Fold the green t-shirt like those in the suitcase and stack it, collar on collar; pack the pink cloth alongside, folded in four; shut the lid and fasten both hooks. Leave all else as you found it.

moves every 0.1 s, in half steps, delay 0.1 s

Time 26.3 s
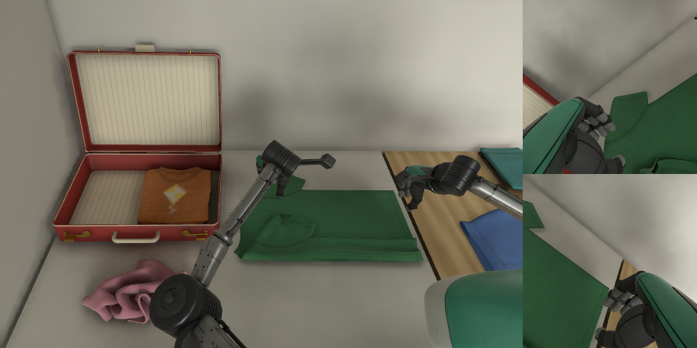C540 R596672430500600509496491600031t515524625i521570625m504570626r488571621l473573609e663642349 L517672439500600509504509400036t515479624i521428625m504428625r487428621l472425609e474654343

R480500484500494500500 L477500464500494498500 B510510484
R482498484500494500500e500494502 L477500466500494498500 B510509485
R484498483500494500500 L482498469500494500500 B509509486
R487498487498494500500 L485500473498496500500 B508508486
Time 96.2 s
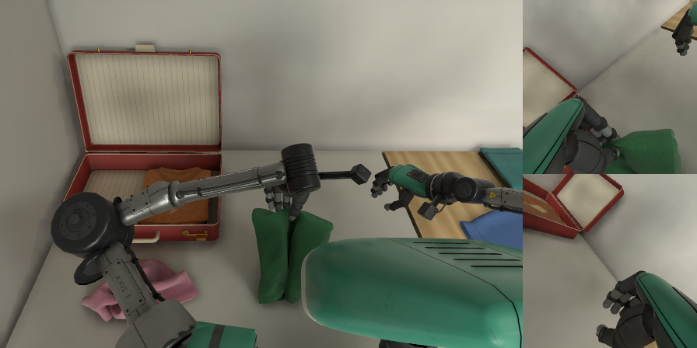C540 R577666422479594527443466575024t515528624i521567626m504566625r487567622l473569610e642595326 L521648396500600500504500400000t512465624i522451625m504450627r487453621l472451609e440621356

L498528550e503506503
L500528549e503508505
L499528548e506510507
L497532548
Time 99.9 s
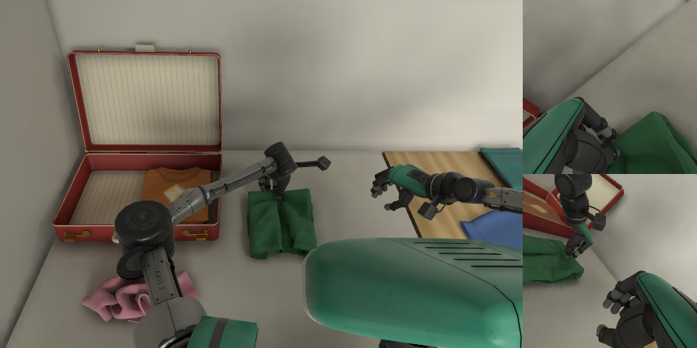C540 R577666422479594527443466575024t515528624i521567626m504566625r487567622l473569610e642595326 L518687450500600500504500400002t513465624i521450626m506446626r487446623l471445611e454637368

Lt502519501i499477499m499484499r501484499l502484499
L500498500t501513500i499486498m500490499r501492499l502493499
Lt500504500i500495499l500497499
Ll500498499
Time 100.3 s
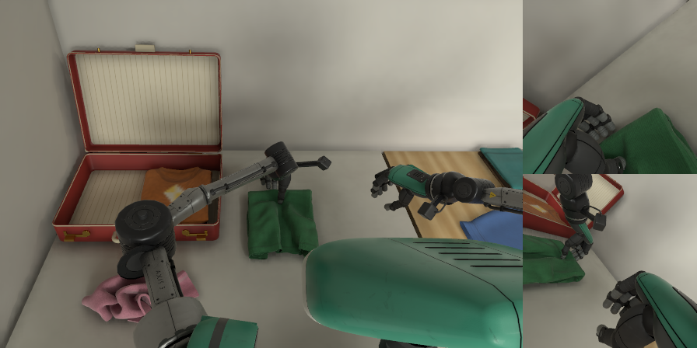C540 R578666422479594527443466575024t515528624i521567626m504566625r487567622l473569610e642595326 L519687450500600500504500400040t515481624i521425625m504427625r487426622l473425610e454637368

Li500501500
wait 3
L500498500
hold
L500496500
hold
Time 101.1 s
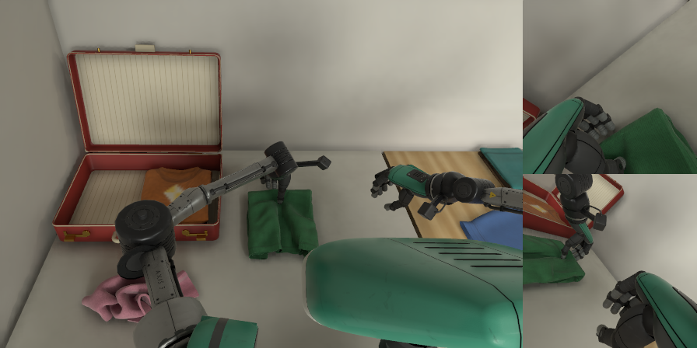C540 R577666422479594527443466575024t515528624i521567626m504566625r487567622l473569610e642595326 L519687450500600500504500400040t515481625i521426625m504425625r487425622l472423609e454637368

hold
L500498500
L500498502
L500496502
hold
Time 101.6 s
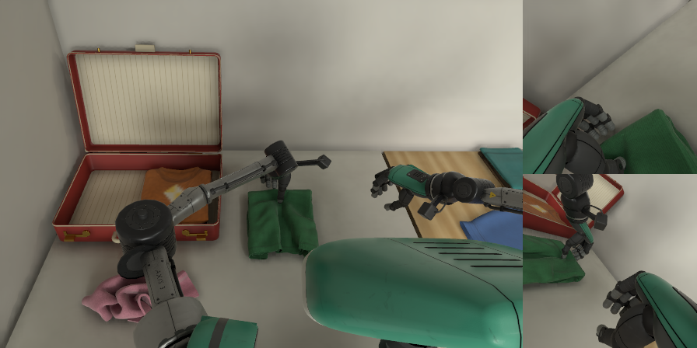C540 R577666422479594527443466575024t515528624i521567626m504566625r487567622l473569610e642595326 L519687450500600500504500400040t515481625i521426625m504425625r487425622l472423609e455637368

hold
hold
L498486500
L498472500e500482500
L497458503
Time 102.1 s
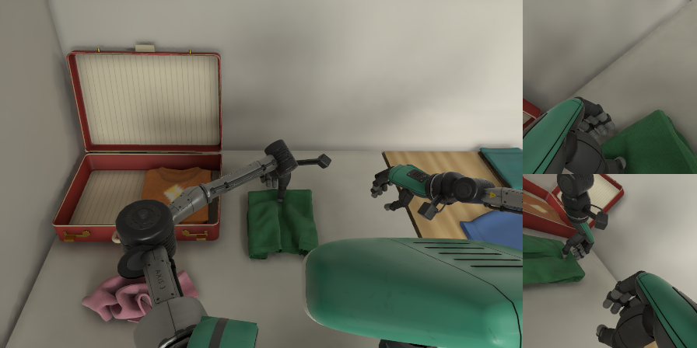C540 R577666422479594527443466575024t515528624i521567626m504566625r487567622l473569610e642595326 L518686451500600500504500400040t515481625i521426625m504425625r487425622l472423609e455637368

L493456504
L486458503500502498500
L480466503499504494500
L474470502499508488500
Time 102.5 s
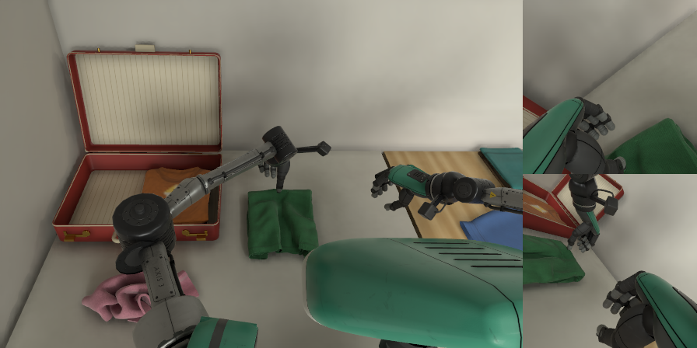C540 R578666422479594527443466575024t515528624i521567626m504566625r487567622l473569610e642595326 L517677451501600500504500400040t515481625i521426625m504425625r487425622l472423609e454633368

L467474502500510484500
L461480499499512480500
L456486498498514476500
L460492497499512478500
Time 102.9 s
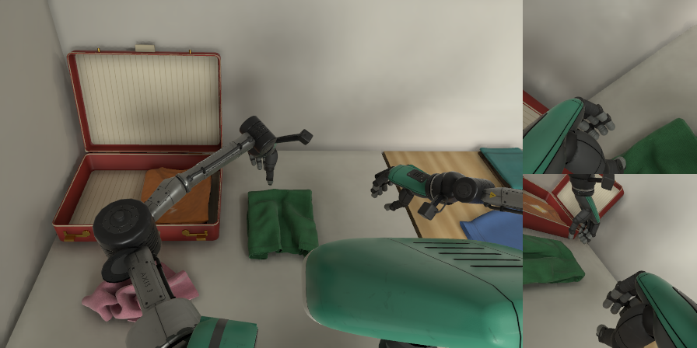C540 R577666422479594527443466575024t515528624i521567626m504566625r487567622l473569610e642595326 L511672452512599499497500400040t515481625i521426625m504425625r487425622l472423609e447634364

L469496499500508484500
L485498497500506492500
L496498499
hold
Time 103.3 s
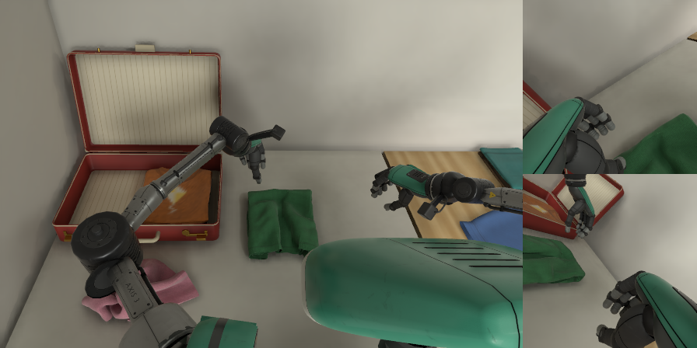C540 R577666422479594527443466575024t515528624i521567626m504566625r487567622l473569610e642595326 L504671451524597498490500401040t515481625i521426625m504425625r487425622l472423609e441636360

hold
hold
R496498501502498500500
R491494506504498499500
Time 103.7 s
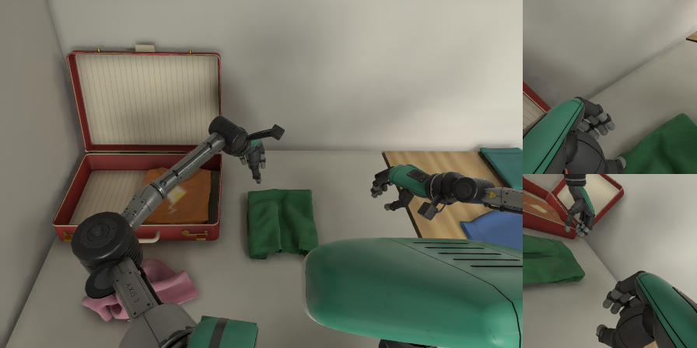C540 R577666422479594527443466575024t515528624i521567626m504566625r487567622l473569610e642595326 L505670451524597498490500401040t515481625i521426625m504425625r487425622l472423609e441636360

R484490512508496500500
R474484519513494501500
R465478525519492502500
R460476530523492501500
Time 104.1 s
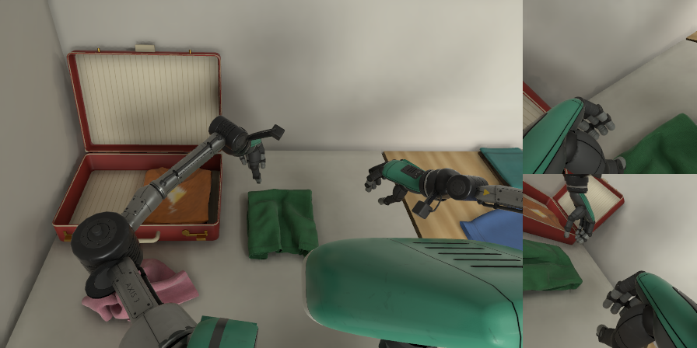C540 R573663426478592533441460570024t515528624i521567626m504566625r487567622l473569610e641596328 L505670451524597498490500401040t515481625i521426625m504425625r487425622l472423609e441636360

R455472536525494500500
R450468541527496500500e483516531
R449466545529498499500e486526534 Le500494498
R451464551533500498500
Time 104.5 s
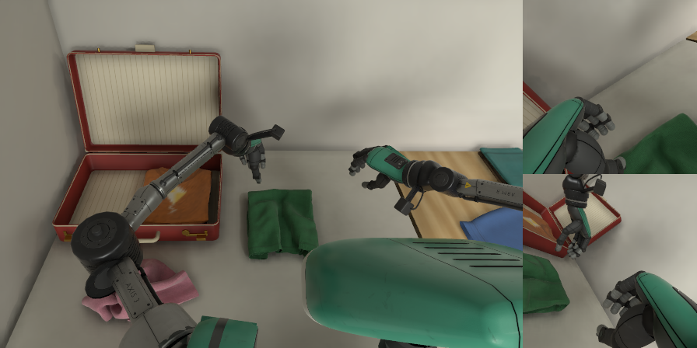C540 R564657434476585547438449560024t515528624i521567626m504566625r487567622l473569610e638599333 L505671451524597497490500401040t515481625i521426625m504425625r487425622l472423609e441636360

R454466550532504496500e483534539
R460472547528508495500e483540539
R466478547523512492500e480540538
R475490543516516490500e480546538
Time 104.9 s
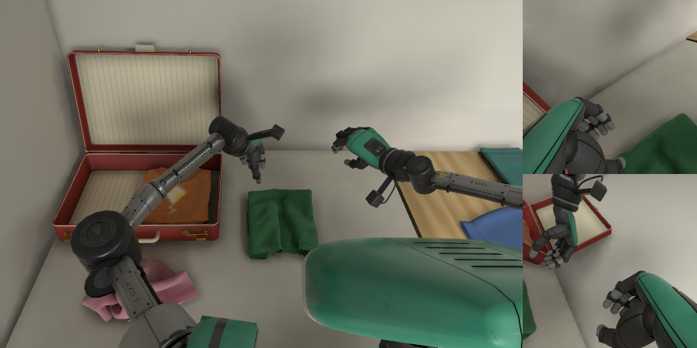C540 R554650445481573565438439550024t515528624i521567626m504566625r487567622l473569610e634605341 L505670451524597498490500401040t515481625i521426625m504425625r487425622l472423609e441635359

R480500538509516487500e484550535
R487508532503516485500e481554533
R490518527494516485500e477552532
R493522520487518487500e476552528
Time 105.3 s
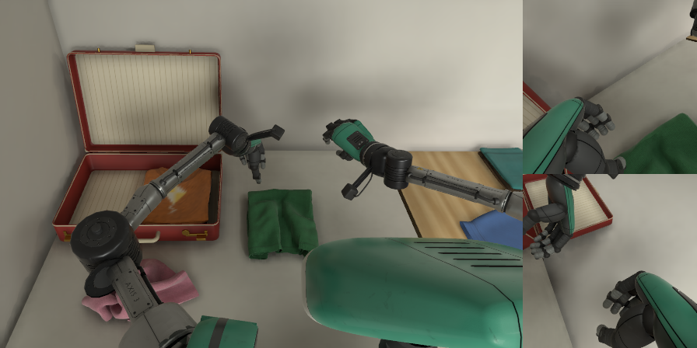C540 R551651454496572570439443555024t515528624i521567626m504566625r487567622l473569610e630615349 L505670451524597498490500401040t515481625i521426625m504425625r487425622l472423609e441635359

R492532510475516492500e476564528
R492530502467516498500e473560525
R493534489458512504500e474552519
R490532476454506507500e475548514
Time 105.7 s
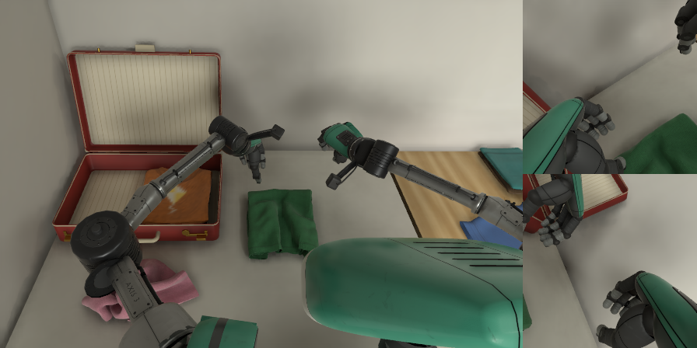C540 R550658455507585553444459572024t515528624i521567626m504566625r487567622l473569610e624627354 L505671451524597498490500401040t515481625i521426625m504425625r487425622l472423609e441636359

R490530467457500508500e478544511
R490530465459494508500e481540509
R488526466463490509500e483534506
R488520468469488509500e487528505
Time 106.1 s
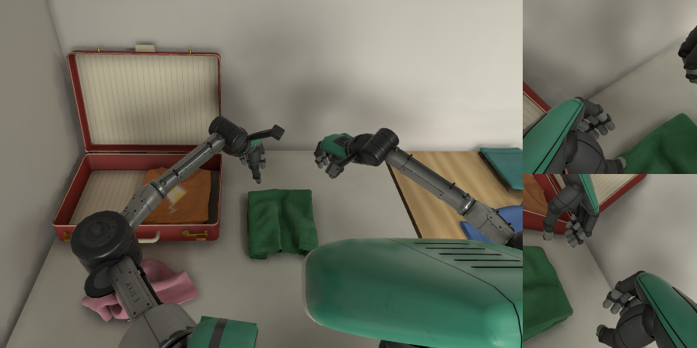C540 R547665447501597523445481581024t515528624i521567626m504566625r487567622l473569610e619637357 L505671451524597497490500401040t515481625i521426625m504425625r487425622l472423609e441635359

R491512473477490508500e490520502
R495508481483492506500e492514502
R497502488e496508501
R499502494
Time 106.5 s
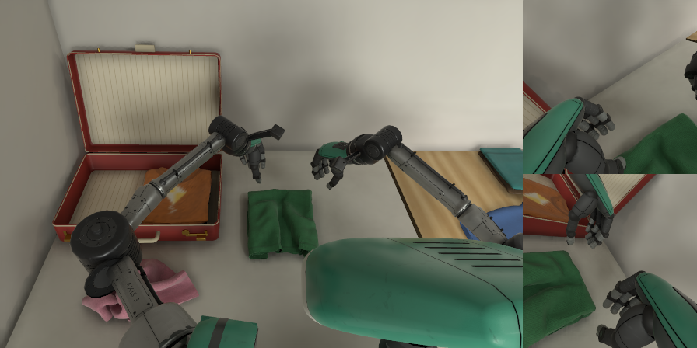C540 R546668441495600508440491579024t515528624i521567626m504566625r487567622l473569610e617641358 L505670451524597498490500401040t515481625i521426625m504425625r487425622l472423609e441635359

R500500498
R500500500498500500500
hold
hold
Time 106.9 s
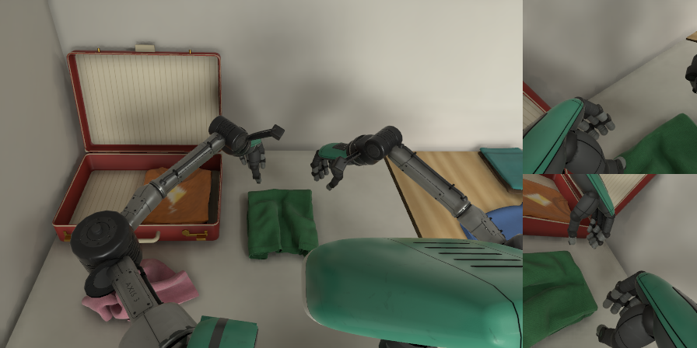C540 R545668441494600507440491579024t515528624i521567626m504566625r487567622l473569610e617642357 L505670451524597498490500401040t515481625i521426625m504425625r487425622l472423609e441635359

R504498499 L506500499 B500501501
R512498497502502500500 L513498501 B500501504
R518500498 L519498502500502500500 B500501506
R526500498500504500500 L525498502500504500500 B500502508
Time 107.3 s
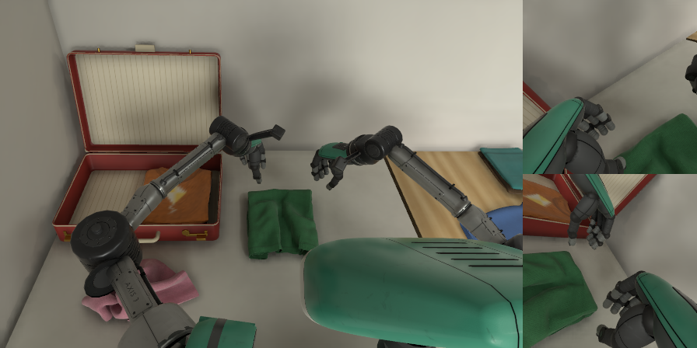C540 R545668441495600507440491579024t515528624i521567626m504566625r487567622l473569610e617642358 L505670451524597498490500400040t515481625i521426625m504425625r487425622l472423609e441635360

R532498496498506500500 L533500502500504500500 B500503511
R536498495500506500500 L538500503500504498500 B501503513
R542500494500506500500 L544500504500506498500 B501504515
R550500496500506500500 L552498504500508500500 B500505517
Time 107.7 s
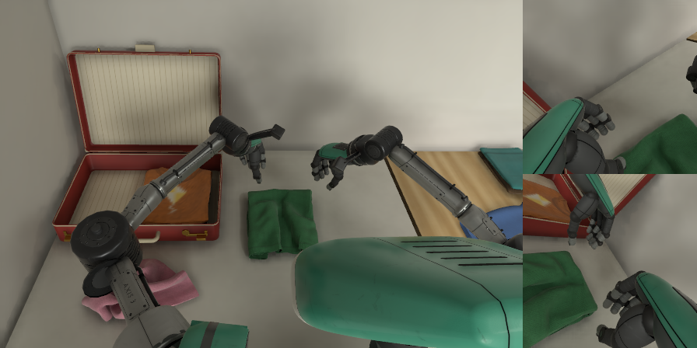C540 R546668441494600507440491579024t515528624i521567626m504566625r487567622l473569610e618643359 L505670451524597497490500400040t515481625i521426625m504425625r487425622l472423609e441636360

R554498495500506498500 L557498505502508500500 B500505519
R556496493500508500500 L561498504502508500500e534492521 B501505520
R560500492500510500500 L565500505500508500500 B501505521
R564502493498510500500e546498479 L567500506500508500500 B500505522
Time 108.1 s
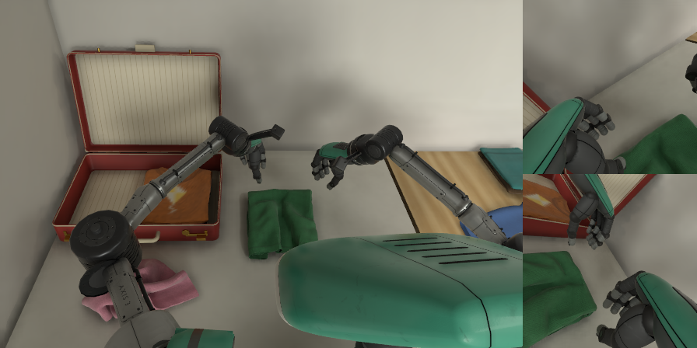C540 R546668441494600507440491579024t515528624i521567626m504566625r487567622l473569610e620644360 L505670451524597498490500401040t515481625i521426625m504425625r487425622l472423609e441635360

R566500492500508500500 L569500506500510500500 B500506523
R568496492500508500500 L571498504500510500500 B501506524
R568498492500510500500 L571498504500510500500 B501506524
R568500492498510499500 L572500507502508500500 B501506524
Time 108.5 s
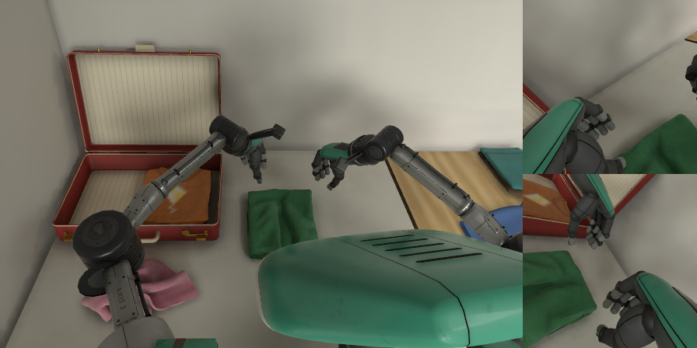C540 R546668441494600508440491579024t515528624i521567626m504566625r487567622l473569610e622644362 L505670451524597497490499401040t515481625i521426625m504425625r487425622l472423609e442635359

R568500492498510499500 L574498507502508500500e548494521 B501507524
R566498492500508500500 L571498504500510500500e548492519 B501506523
R564500493500508500500 L567498504500510500500e547494517 B500506522
R564500491500508500500 L565500505502508500500 B500506522
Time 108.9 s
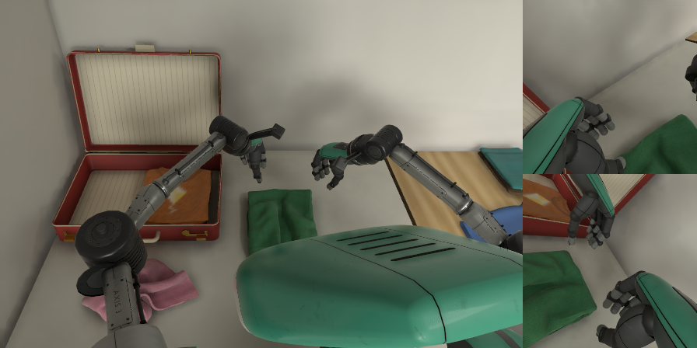C540 R546668441495600507440491579024t515528624i521567626m504566625r487567622l473569610e622645363 L505671452524597497489499401040t515481625i521426625m504425625r487425622l472423609e443634358

R558498492500508500500 L563498503502508500500 B500505521
R552498494500508500500 L556500503500508500500 B501504519
R550500494498508500500 L553500506500506500500 B501504517
R546500495498506500500 L548498505500506500500 B501504516
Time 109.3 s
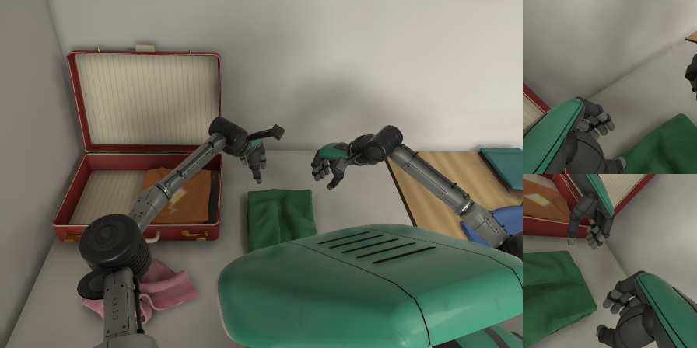C540 R546668441494600508440491579024t515528624i521567626m504566625r487567622l473569610e622645363 L505670451524597497489500401040t515481625i521426625m504425625r487425622l472423609e445634356

R538500495500504500500 L540498503 B500504514
R532498496500504498500 L533498502502504500500 B500503512
R526498498500504498500 L527498502502504500500 B500503509
R518498498 L521500501 B500502507
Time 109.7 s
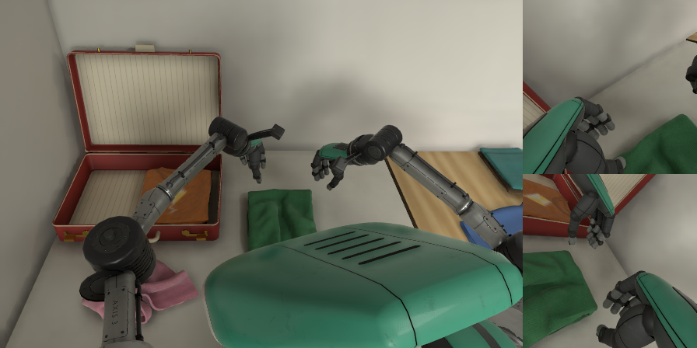C540 R546668441495600507440492579024t515528624i521567626m504566625r487567622l473569610e622645363 L505670451524597498490500400040t515481625i521426625m504425625r487425622l472423609e447634355

R512500499500502500500e510492491 L515500501500502500500 B500501504
hold
L502498500
hold
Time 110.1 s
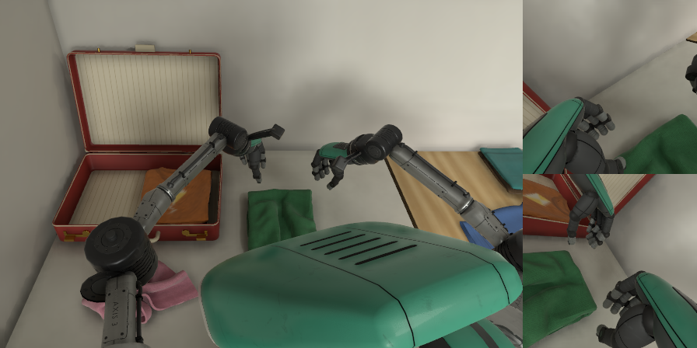C540 R546668441495600507440491579024t515528624i521567626m504566625r487567622l473569610e622644363 L505670451524597498490500401040t515481625i521426625m504425625r487425622l472423609e448634355

hold
hold
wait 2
Le504518501
Le507532502
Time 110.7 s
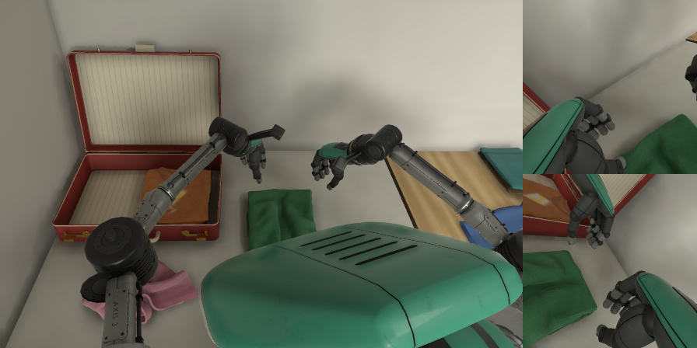C540 R546668441495600507440492579024t515528624i521567626m504566625r487567622l473569610e622644363 L505670451524597498490500401040t515481625i521426625m504425625r487425622l472423609e448634355

Le509536502
Le513534501
Le515532501
hold
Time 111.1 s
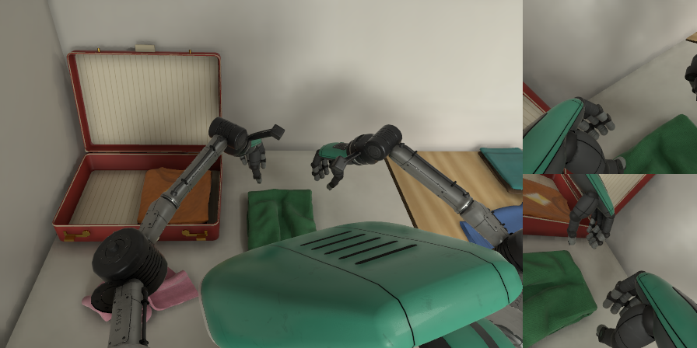C540 R546668441495600507440492579024t515528624i521567626m504566625r487567622l473569610e622644363 L505670452524597498490500400040t515481625i521426625m504425625r487425622l472423609e450641355

hold
hold
hold
R493502504498500499500t500496500i500503500m500504500r500503500l500504500 L500502498t500501500i500499500m500499500r500499500l500499500
R486506510t500491500i500509500m500509500r500509500l500509500 L497504497
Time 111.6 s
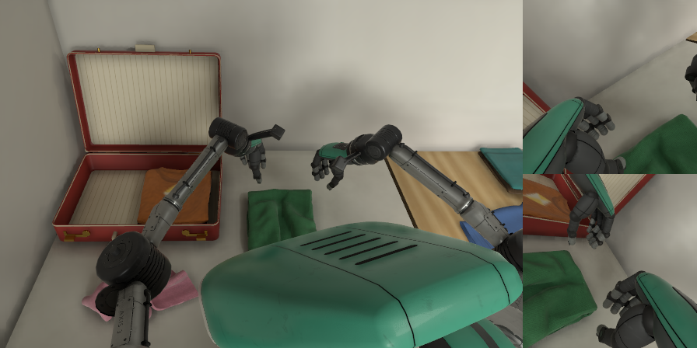C540 R546668441495600507440492579024t515528624i521567626m504566625r487567622l473569610e622644363 L505670451524597498490500401040t515481625i521426625m504425625r487425622l472423609e451643355

R476510518495500495500t500489500i500510500m500511500r500511500l500511500 L497510497500500498500
R469514524492500494500r500508500 L497512495
R465518525492500494500 L497514495500500498500
R465520525493500496500 L497516495500500498500
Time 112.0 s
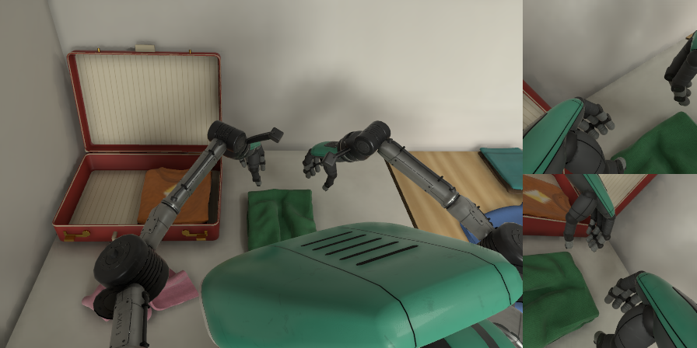C540 R541670444498600502439497579044t515518624i521576626m504577625r487577622l473579610e615644367 L505672451525597498490500400042t515482625i521425625m504424625r487425622l472422609e450645355

R469522524495500495500 L499520494499500496500
R472524519495500495500 L499520494
R477526516497500497500 L497522495
R482524512497500497500 L499522494
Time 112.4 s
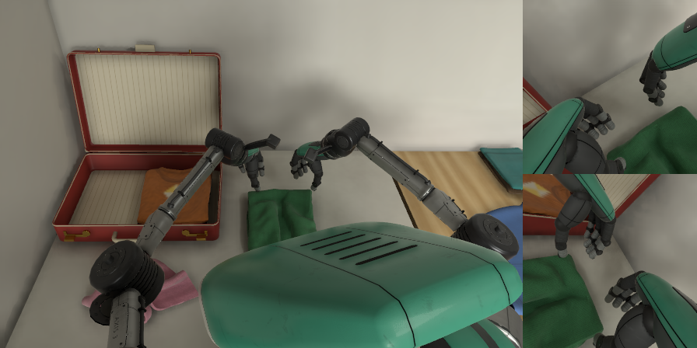C540 R534675449502600497439503579046t515516624i521577626m504578625r487578622l473580610e606645373 L504676450527596497490500400042t515482625i521425625m504424625r487425622l472422609e448648354

R490526509 L499524496
R493528504 L500524498
R494532501 L500528498
R494532501 L500528498
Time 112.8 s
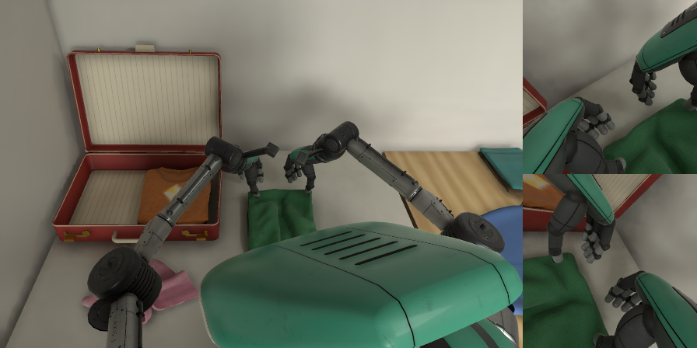C540 R532681451503600496439506579046t515516624i521577626m504578625r487578622l473580610e602647374 L504682449527596497490500400042t515482625i521425625m504424625r487425622l472422609e447651353

R496530501 L500528498
R498530500 L501526498
R500524500 L501520498
R500516500 L500514498
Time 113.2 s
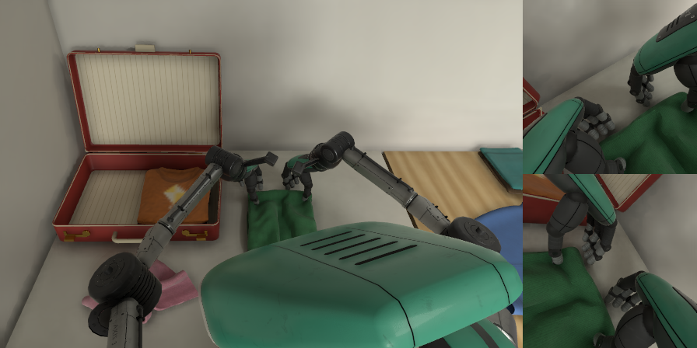C540 R531688451503600496439505579046t515516624i521577626m504578625r487578622l473580610e602650374 L504688449527596497490500401042t515482625i521425625m504424625r487425622l472422609e446654352

L500508498
hold
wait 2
R501502498t501505500i500495500m500496500r500495500l500498500 Lt500496500i500503500m500504500r500505500l500505500
R503502495m500495500l500497500 L499502496t500495500i500504500m500505500l500506500
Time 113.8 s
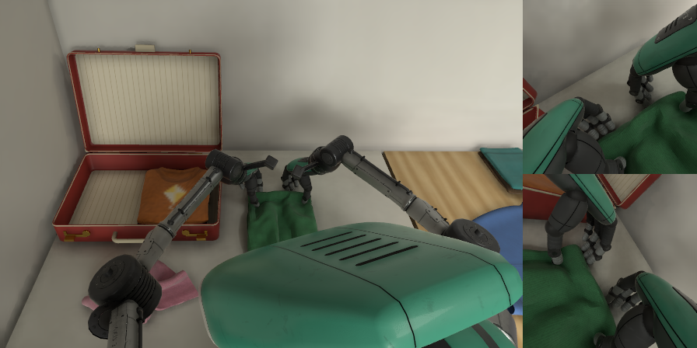C540 R531690451503600496439505579046t515516624i521577626m504578625r487578622l473580610e601650374 L504689448527596497490500401041t515481624i521425625m504424625r487425622l472422609e446655352

R503502495t500505500i500494500r500495500 L501502494m500505500r500505500
R503502495t500504500i500494500m500495500r500495500l500497500 Lt499495500i500504500m500505500r500505500l500505500
Ri500494500m500495500r500495500l500497500 L499502496t499496500i500504500m500505500r500505500l500505500
R503502497t501503500i500494499r500495500 L499502496t500496500m500505500r500505500l500505500
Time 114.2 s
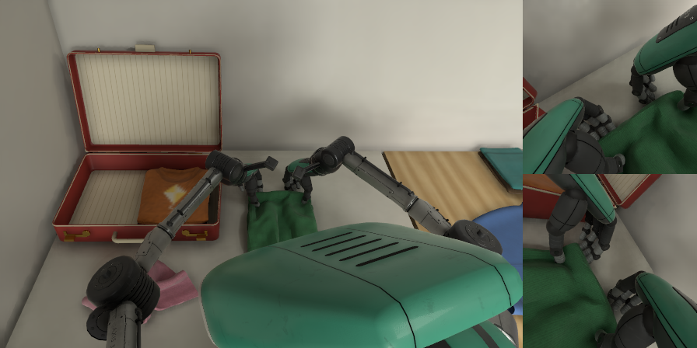C540 R531690450503600496439505579035t514521624i521570626m504572625r487572622l473577610e603650373 L504689447527596497490500401032t515477624i521429625m504430625r487431622l472428609e446655352

R503502495t501503500i500494499m500495500r500495500l500497500 L499504496t500495500i500504500m500505500r500505500l500505500
R503502495t501504500i500494500m500495500r500495500l500496500 L499504496t500495500m500505500r500505500l500505500
R503502497i500496500r500495500 L499502496t499495500i500504501m500505500r500505500l500505500
R503502497t501503500i500496500m500495500r500495500l500496500 L499502496t499494500i500504501m500506500r500506500l500505500
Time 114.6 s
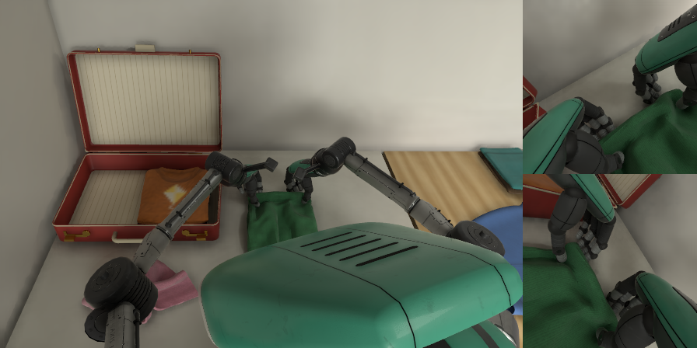C540 R532690450503600496439505579025t514524624i521564625m504566625r487565622l473573610e603651373 L504689446527596497490500401023t516473625i521434625m504436626r487437622l472435609e445656351

R503502495t501503500i500494500m500495500r500495500l500495500e510494498 L499504496t499494500i500505500m500506500r500506500l500505500
R505502495t500503500m500495500r500495500 L499504496t500493499i500508499m500506499r500506500l500505500
R505502495t500503501i500494500m500495500r500495500l500494500 L499504494t500492499i500508499m500507499r500506500l500505500
Rt500503500i500493499m500495500r500495500l500494500 Lt499492499m500507499r500506500l500505500
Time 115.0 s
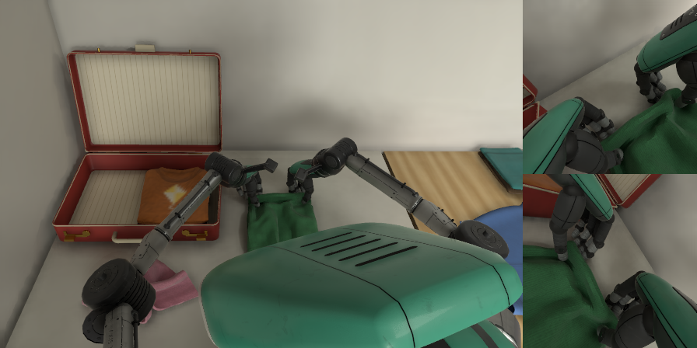C540 R533690449503600496439505579017t515528624i521559626m504560625r487559622l473568610e605650373 L504689445527596497490500401015t516469625i521438626m504440626r487443622l472441609e444656351

R503502495t500504500i500492499m500495500r500495500l500494500 L499504496t499498499i500507499m500507499r500506499l500505500
R505504495t500505500i500492499m500495500r500495500l500494500 L499504494t499498499i500507499m500507499r500506499l500505500
Ri500493499m500495500r500494500l500494500 Li500507500m500503499l500505500
Rt500505500i499493498m500494499r500494500l500494500 Li500507499
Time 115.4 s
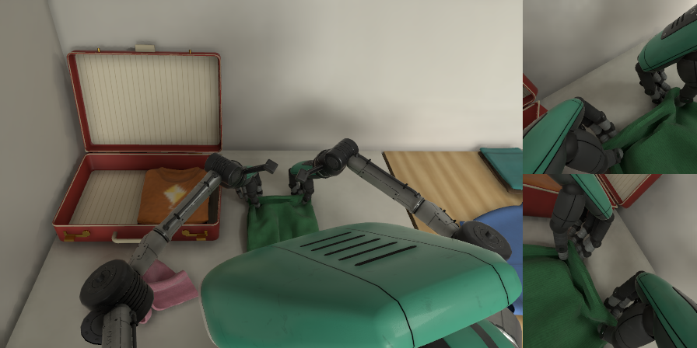C540 R533690448503600496439505579009t515531624i522555627m504555626r487553622l472560610e606650372 L504689444527596497490500401010t516470625i521443626m504445627r487450622l472447609e443657350

R502504500t500507500i499496499m500494500l500494499 Li500509498
Rt500503499m500493499l500494499 Lt500488497i499509497m500505498
Rt502518494i499487495m500494497l500494500 Lt501473491i498515494m500509496
Rt504533486i498478490m501490494 Lt504460482i497522490m501513494
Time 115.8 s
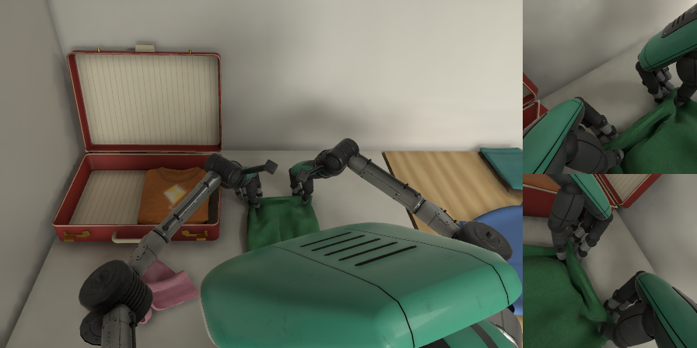C540 R533690448503600496439505579006t515532626i521554627m504552627r487548622l472553609e606650372 L504689444527596497490500401009t516470625i522446627m504445626r487452622l472451609e443657350

Rt506543478i496473486m502488492 Lt504458479i498524488m501513493
Ri496474487 Lm501513493
Rt506541479 Lt504460479i497525488m501514493
Lt505460479i498526488
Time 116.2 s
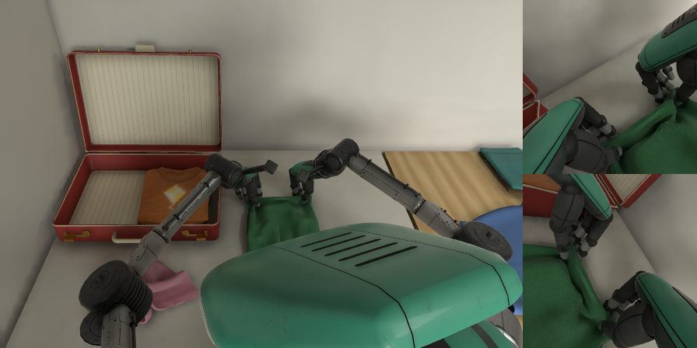C540 R533690448503600496439505579003t515535625i522553626m504552627r487548622l472549610e606650372 L504689444527596497490500401004t516466625i521446626m502447626r487452622l472451609e443657350

R502498500 L498498500500498500500t505459479
R501490498502500500500 L498490499502498500500
R501476498 L497476497i497527487m504514493
R502464493504500501500 L499464494504500501500
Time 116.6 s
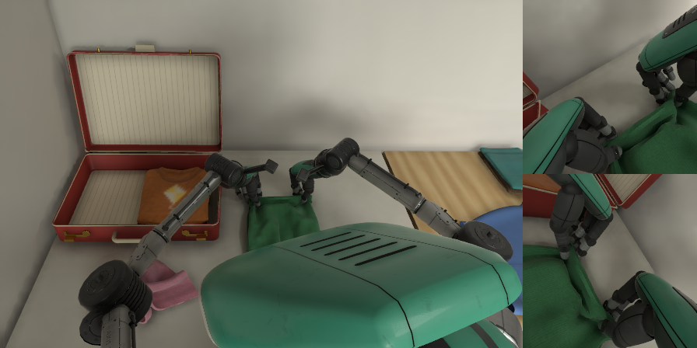C540 R533689448503600496439505579003t515535625i522553626m505553627r487548622l472549610e606650372 L504688444528596498490501400003t516466625i521447627m501448626r487452622l472451609e442657350

R502454491506500501500m500486492 L498456490506500501500t505458478
R503452489508500500500 L499454488508500500500
R501454487508500500500 L499454488508500500500
R501456485508500500500m496486493 L499456486508500500500
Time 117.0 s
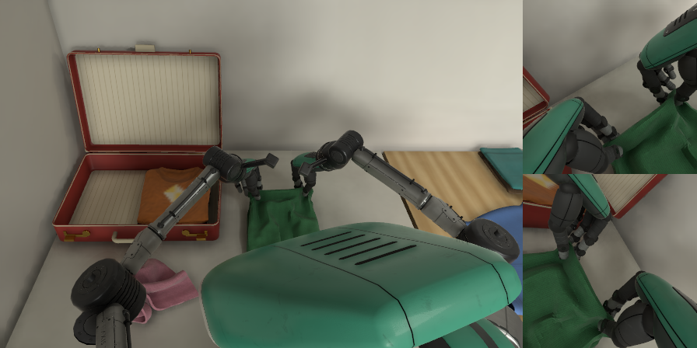C540 R533680446503600501439501580003t516535625i523553626m509552626r487548622l472549610e608647371 L504680443527596502490505401004t517466625i522447626m506447627r487452622l472451609e439655350

R502456483510500500500 L498456484508500500500m499515492
R502456481513500501500 L499456480511500502500
R501456479513500501500m498485492 L501458477513500501500
R503458477510500500500 L501460477513500501500
